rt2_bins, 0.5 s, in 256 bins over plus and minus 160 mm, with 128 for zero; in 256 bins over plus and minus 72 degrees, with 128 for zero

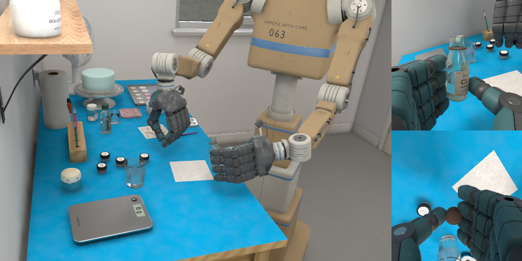R 603 -267 118, 2 10 -99, 5 99 10, 17, tips 0 -30 180, 43 12 183, 14 12 183, -14 12 183, -43 12 183. L 680 -32 124, 50 -84 -22, -86 -47 -17, 31, tips 0 30 179, 43 -26 183, 14 -26 183, -14 -27 183, -43 -26 183. Camera 1689 342 730, -82 -38 -42, -45 89 7

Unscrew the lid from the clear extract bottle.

0 120 104 71 119 130 84 252 128 128 128 128 128 128 128 128 128 128 128 128 128 128 128 134 146 127 111 129 146 229 128 128 128 128 128 128 128 128 128 128 128 128 128 128 128
